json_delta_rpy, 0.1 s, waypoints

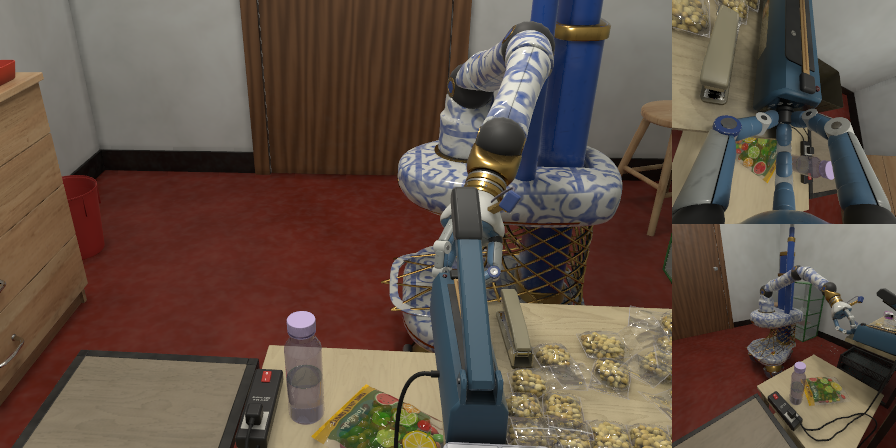R 147 791 317, 30 76 -58, 95 -28 13, 6, tips 0 -14 144, 11 9 145, -5 3 141. Camera 215 1537 813, 10 -88 -47, -99 -10 -2

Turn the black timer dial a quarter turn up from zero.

{"arm": {"position": {"x": -0.6, "y": 0.0, "z": 0.8}, "rotation": {"roll": -0.3, "pitch": 0.4, "yaw": 0.1}, "grip": 0.20, "thumb": {"thumb_x": 0.0, "thumb_y": 28.2, "thumb_z": -18.7}, "index": {"index_x": -34.0, "index_y": -23.0, "index_z": -32.0}, "middle": {"middle_x": 26.0, "middle_y": -15.0, "middle_z": -24.0}}}
